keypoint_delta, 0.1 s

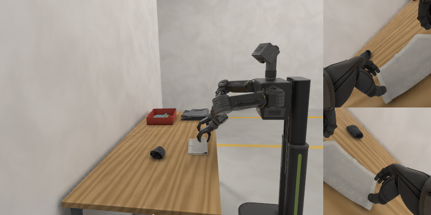R 283 588 1698, -10 99 1, -98 -10 15, 37, tips 12 15 104, 18 64 105, 3 64 105, -11 65 102, -24 66 92. L 255 589 1512, -10 99 1, 98 10 -15, 37, tips 12 -15 104, 18 -64 105, 3 -65 105, -11 -64 102, -23 -67 92. Base. Camera 676, -1 22 98, 100 6 0

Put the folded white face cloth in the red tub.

R503508500504500500495499500t500501500i500500500m500500500r500500500l500500500 L504508499503500501494498501t500500500i500500500m500500500r500500500l500500500 B500500500
